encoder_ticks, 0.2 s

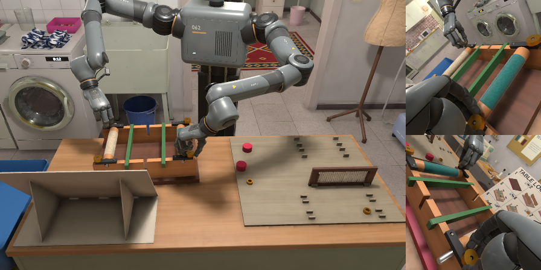R joints 69 106 -87 121 119 -30 -34, 497 -342 127, 2 3 -100, 70 72 4, 22, tips 16 27 124, 25 67 125, 6 65 124, -14 43 56. L joints 68 43 -62 82 109 -64 -52, 601 18 127, -1 -4 -100, 9 99 -5, 22, tips 17 -28 123, 25 -66 125, 6 -67 124, -14 -42 57. Torso joints 706. Base. Camera 1439 229 839, -79 -16 -60, -21 98 1
2831,3256,1061,3424,3398,1704,1663,22,16,27,124,25,67,125,6,65,124,-14,43,56,2827,2535,1338,2983,3289,1321,1461,22,17,-28,123,25,-66,125,6,-67,124,-14,-42,57,706,0,0,2048

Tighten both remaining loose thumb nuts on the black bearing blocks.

2830,3221,1088,3355,3532,1609,1457,24,16,26,124,25,69,125,6,67,124,-14,41,56,2820,2589,1311,3080,3213,1420,1640,24,17,-26,123,25,-68,125,6,-68,124,-13,-42,56,706,0,0,2048
